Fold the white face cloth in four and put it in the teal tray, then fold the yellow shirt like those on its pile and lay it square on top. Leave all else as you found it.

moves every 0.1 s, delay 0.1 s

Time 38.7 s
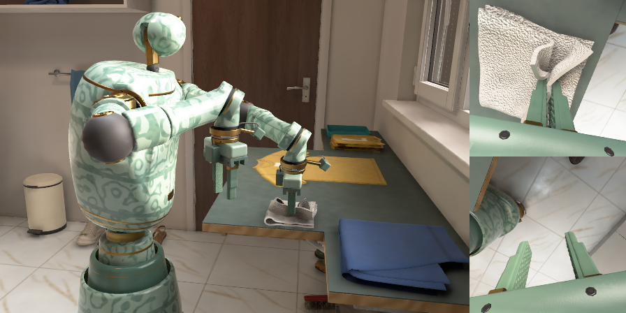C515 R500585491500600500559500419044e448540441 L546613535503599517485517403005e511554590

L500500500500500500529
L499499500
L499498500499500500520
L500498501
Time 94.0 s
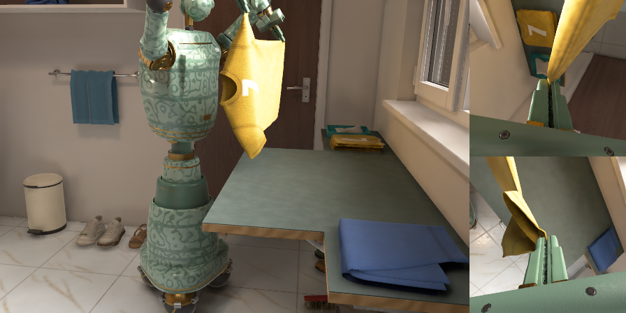C515 R513472662544590493580458457002e439463633 L555497738555580523420542543002e532453797

B493444527
B493443527
B493443527
B494445527
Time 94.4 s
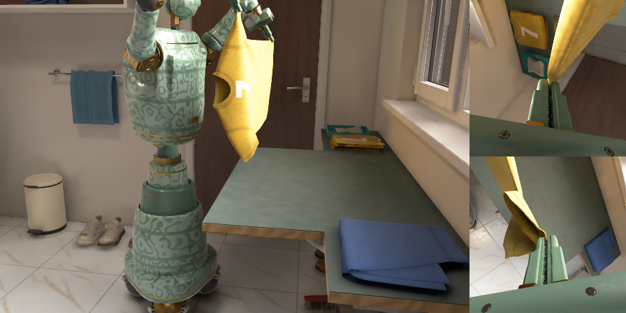C515 R507472649544590496583458463002e435463614 L542497728553580527417542537002e515453784

B494446526
B494446526
B494446526
B494449525
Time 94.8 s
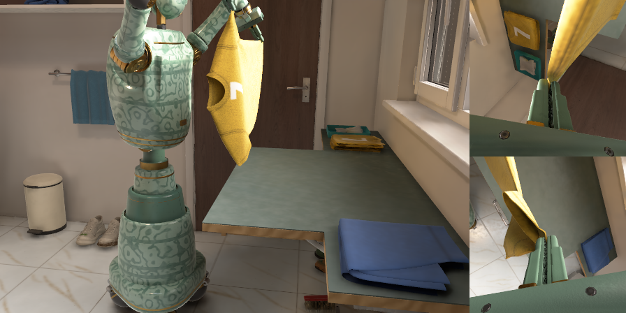C515 R502472635544590499585458470002e433463594 L530497717551580531414542530002e499453771

B494450524
B494453522
B494455521
B495459520
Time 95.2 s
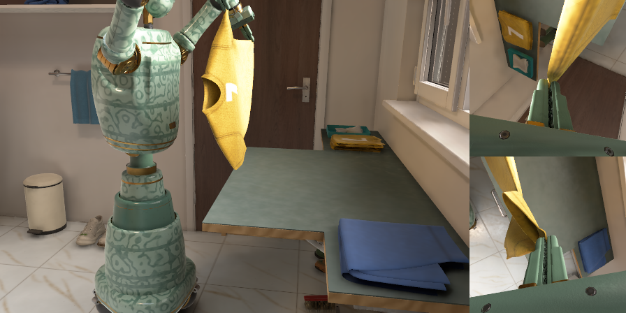C515 R497472622544590503587458476002e432463577 L520497705548580535413542524002e485453758

B495461519
B495464517
B496468515
B497472513
